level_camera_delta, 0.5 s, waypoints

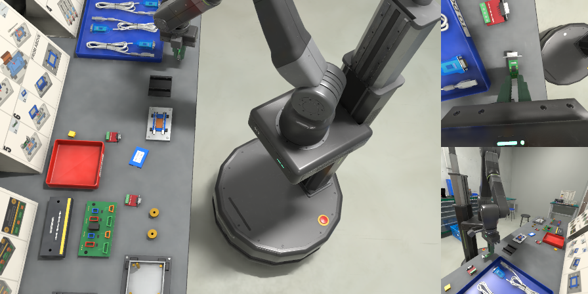R -52 1124 930, 0 100 0, 98 0 -18, 11. Base. Camera 1162, 7 88 46, 100 -7 0

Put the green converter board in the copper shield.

R479471389500491499490 B500500500
